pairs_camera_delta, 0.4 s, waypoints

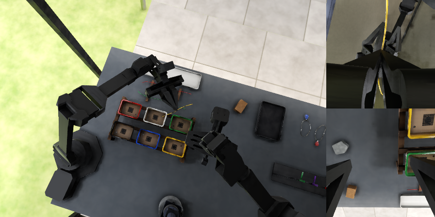R 147 128 665, 6 19 98, -95 -28 11, 66. L 47 -4 689, 46 86 -22, 86 -38 33, 0. Camera 1697, 1 -20 -98

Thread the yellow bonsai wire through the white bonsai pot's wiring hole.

R: position x=+0 y=+0 z=+0 rotation rx=+0.1 ry=+0.0 rz=+0.0 | L: position x=-5 y=+8 z=+16 rotation rx=+2.4 ry=+0.8 rz=+0.1
